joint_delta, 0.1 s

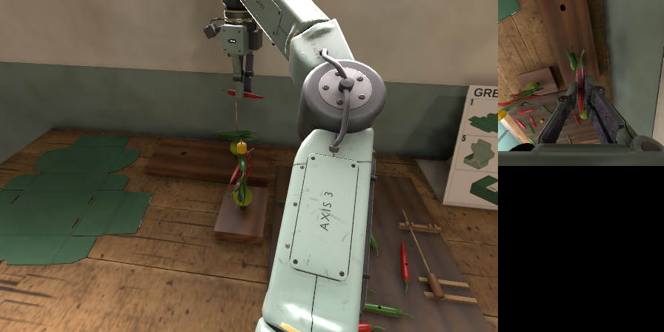R joints 17 118 -84 49 -72 112 -38, 820 117 1107, 0 0 -100, 97 -24 0, 12. Torso joints 619. Base. Camera 240 12 1358, 75 11 -65, 15 -99 0

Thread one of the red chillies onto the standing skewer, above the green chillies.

R512500510534509490525497 B500500500
